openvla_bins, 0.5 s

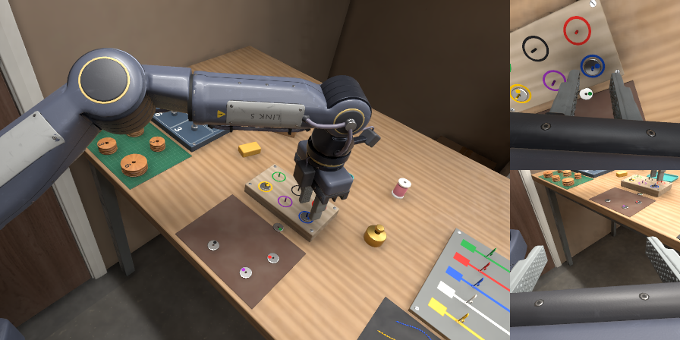R -63 332 208, -13 -49 86, 99 0 14, 110. L 105 67 633, -9 71 70, 35 68 -65, 33. Camera 536, 12 -72 -69

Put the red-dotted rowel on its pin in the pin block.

128 128 128 128 128 128 255 85 172 95 134 152 122 76
